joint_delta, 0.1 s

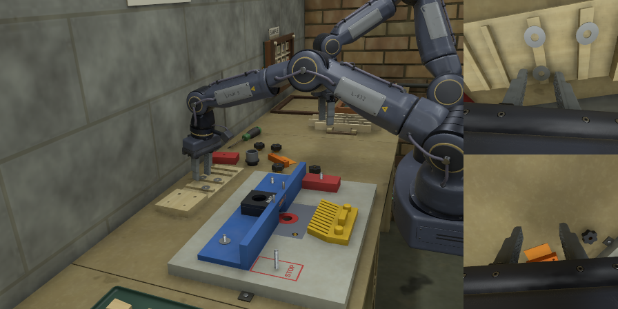R joints 7 19 25 111 -31 61 -1, 400 -171 132, 0 0 -100, -58 81 0, 50. L joints -18 74 -33 38 15 67 -15, 701 111 29, 13 -4 -99, 30 95 0, 36. Torso joints 521. Base. Camera 141 1087 503, 40 -85 -35, -91 -40 -6

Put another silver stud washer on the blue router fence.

L500500501504500496499500 B500500500
